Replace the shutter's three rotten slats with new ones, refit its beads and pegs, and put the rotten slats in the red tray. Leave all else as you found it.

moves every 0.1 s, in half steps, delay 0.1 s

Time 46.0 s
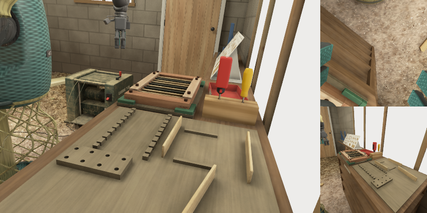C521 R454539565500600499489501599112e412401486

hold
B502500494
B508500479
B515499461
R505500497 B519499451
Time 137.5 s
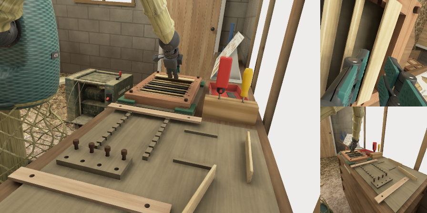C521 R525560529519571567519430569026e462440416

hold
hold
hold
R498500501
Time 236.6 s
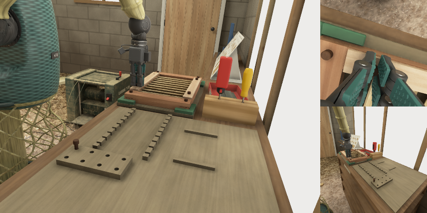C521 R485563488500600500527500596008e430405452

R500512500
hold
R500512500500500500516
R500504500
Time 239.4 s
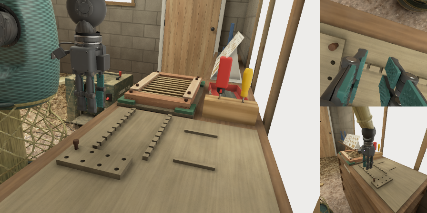C521 R462552391500600501527499596030e386402386

R481524417
R485532437
R493524464
hold
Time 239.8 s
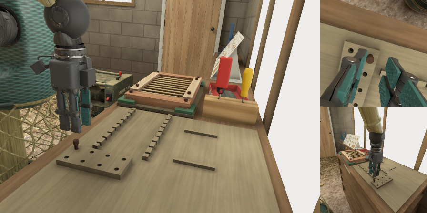C521 R458558374500600501527499596030e386404383

hold
hold
R500522500498500501494
R500544500
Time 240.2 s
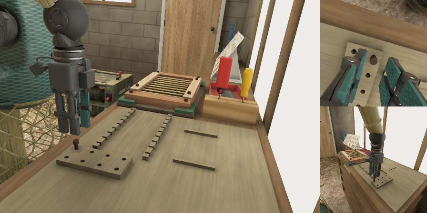C521 R458558374500600500527500596030e387404383

R501546502
R501534502
R499516503
R499504503
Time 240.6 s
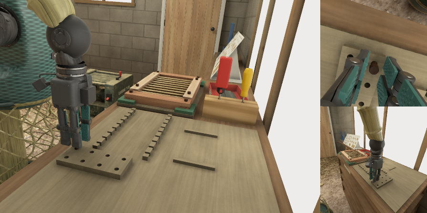C521 R458567374500600500527501596024e396407383

hold
R500498500500500500476
hold
hold
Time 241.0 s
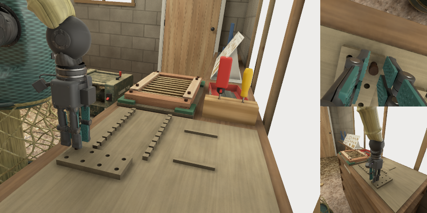C521 R458567374500600500527501596017e396407383

hold
hold
hold
R498476501
R501448506
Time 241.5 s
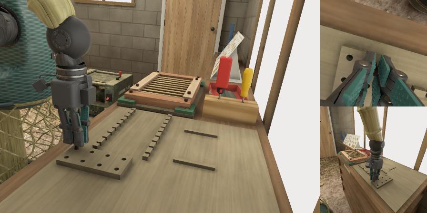C521 R458567374499600500527501596008e396407383

R507430532e449472522
R517428560e463468540
R526444589
R533462610
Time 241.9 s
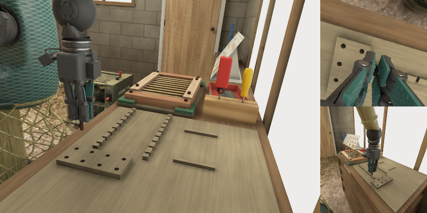C521 R460552383500600499527501596008e387401388

R537478619
R536486622
R536492622e537490556
R536496624
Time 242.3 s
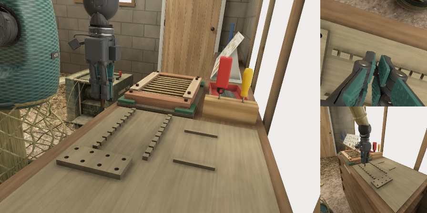C521 R468548408499600498527502596008e394396405

R536498624
R536500624
R538498623
R538498623e540504561
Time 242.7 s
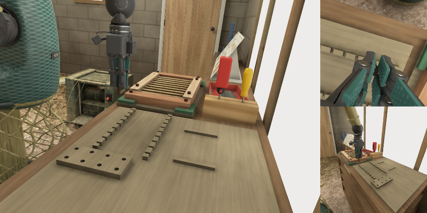C521 R475548435499600498527502596008e403394421

R536498624e538506562
R536500624e538508566
R537498626e537510569
R537498626e535512570
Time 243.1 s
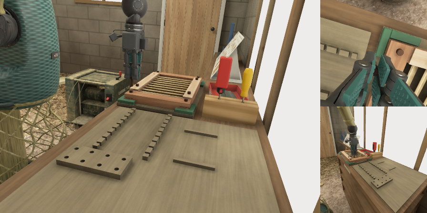C521 R483547462499600498527502596008e411395438

R538498623e532514569
R538500623e532518569
R538498623e530520570
R539498625e529522572
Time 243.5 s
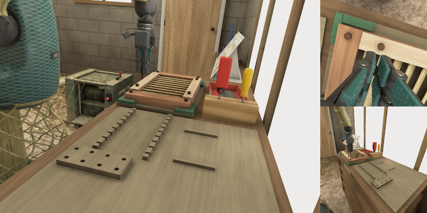C521 R491547488499600498527502596008e418398454

R539498625e529524572
R537500626e527528571
R536502624e539534550
R537504621e553540527
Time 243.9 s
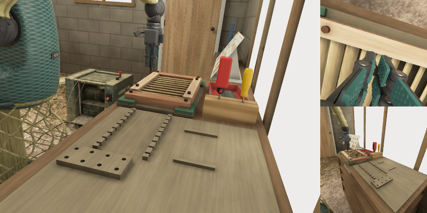C521 R498547515499600498527502596008e424404471

R538508617e558544523
R537514610e562550517
R529522592e564552507
R521528569e552544508
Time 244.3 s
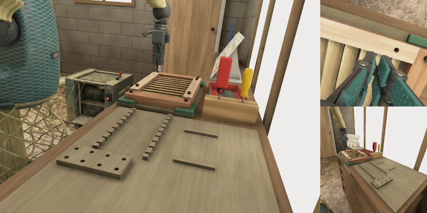C521 R506549540499600498527502596008e436413478

R513520536e527526508
Re510508502
R500498500
hold
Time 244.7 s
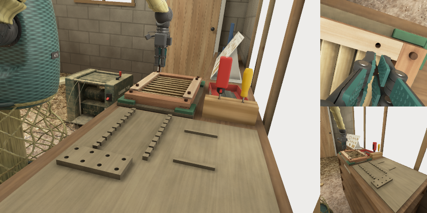C521 R508553547500600499527501596008e443419480

hold
hold
R485502505
R471508508e496496495
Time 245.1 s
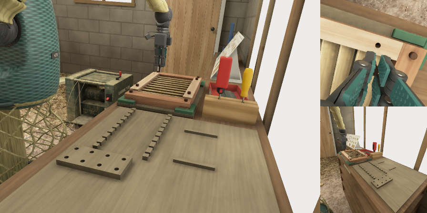C521 R508553547500600499527501596008e443419480

R469512509e504500489
R476514506e509504490
R486514504e507504495
R494514502e506506499
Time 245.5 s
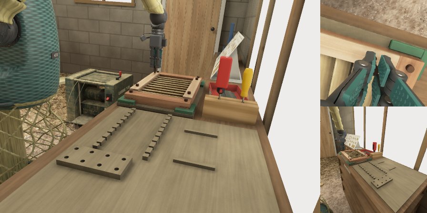C521 R502555549500600499527501596008e443419479

R500512500
R502512499
R500510500
R498508501
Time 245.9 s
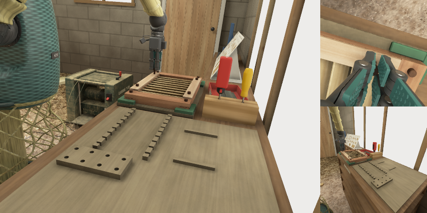C521 R502558549500600499527501596008e444421479

R500506500
hold
hold
R498514501
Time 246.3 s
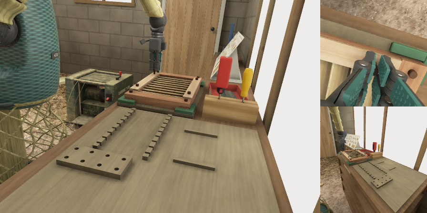C521 R502559549500600499527501596008e445421479

R498526501
R498532501
R500530500
R500522500
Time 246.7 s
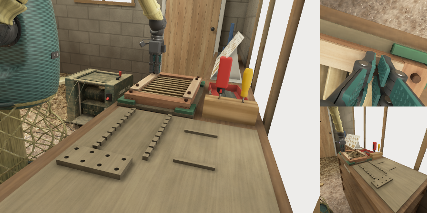C521 R502563549500600499527501596007e446422481

R500514500
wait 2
R500506500500500500516
R500500500
R500498500
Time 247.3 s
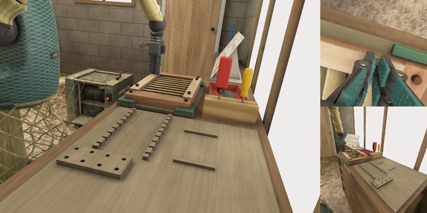C521 R502563549500600499527501596008e446423481

hold
hold
hold
R500484500
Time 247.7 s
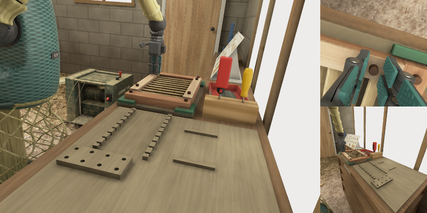C521 R502563549500600499527501596024e446423481

R497466499500500500540
R490440498500500500540e476470475
R481418495500500500540e464458468
R470402491500500500540e451448462
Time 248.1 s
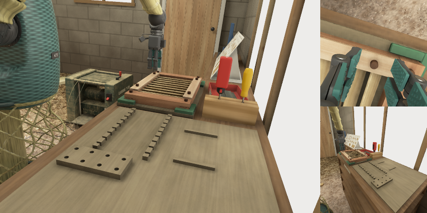C521 R500554548500600499527501596060e443419479

R460398489500500500533e443446459
R458400488e440450458
R460406489e444456461
R466418491e453464466
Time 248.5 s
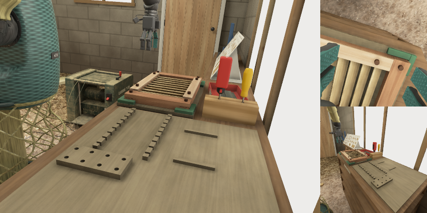C521 R492532546501600500527500596100e431407470

R471434493e464472472
R483464496
hold
hold
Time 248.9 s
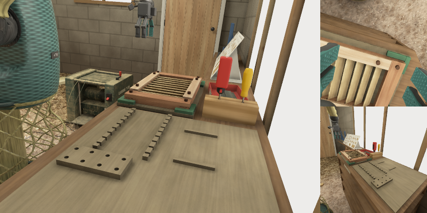C521 R487521544501600500527500596100e422401464

hold
R500498500
hold
R500500500
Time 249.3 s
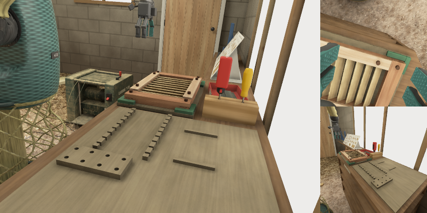C521 R487520545500600499527500596100e422401464

hold
hold
hold
hold
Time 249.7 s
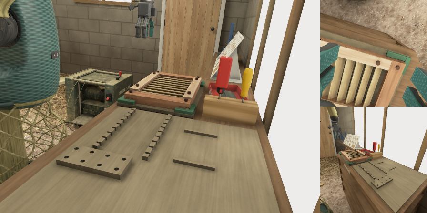C521 R487521544500600499527500596100e422401464

hold
hold
hold
hold
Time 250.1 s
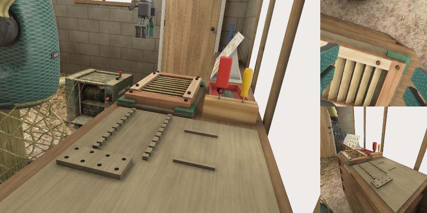C521 R487521545500600499527500596100e422401464

done
